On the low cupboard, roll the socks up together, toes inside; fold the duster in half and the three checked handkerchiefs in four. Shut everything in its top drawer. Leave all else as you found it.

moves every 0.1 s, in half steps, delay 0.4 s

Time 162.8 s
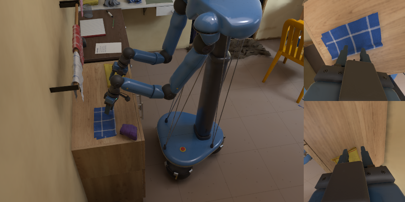C545 R438810607454588491412453492040e525793652 L437815541473596492530516594040e527787556

R489494535501502496500 L485502538510470492500
R489494535 L484504540510470490500
R490494533500500498500 L487504538510470492500
R494498519 L491500525505482495500
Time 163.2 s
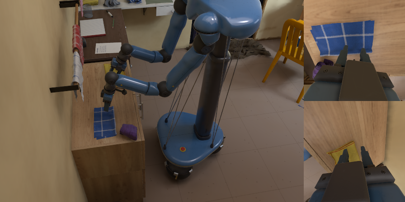C545 R436809616456589492411455492040e524793654 L434816549481598494508508599040e520784558

R499498506500500498500 L499500508502494498500
hold
hold
hold
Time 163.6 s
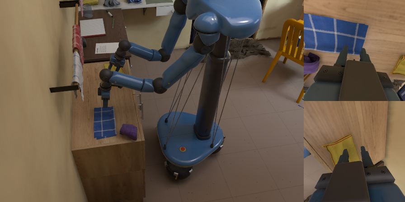C545 R433807623458590492410457492040e522793656 L430817558489599497485501599040e514779561

hold
L488516512499500494503
L480532521498500487500
L484536519498502487500
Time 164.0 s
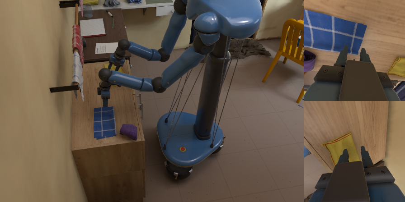C545 R433807624459591492410458492040e522793656 L430817559490599498482500598040e513778561

L491536513498500487500
L495534505
L498530502
L502526500
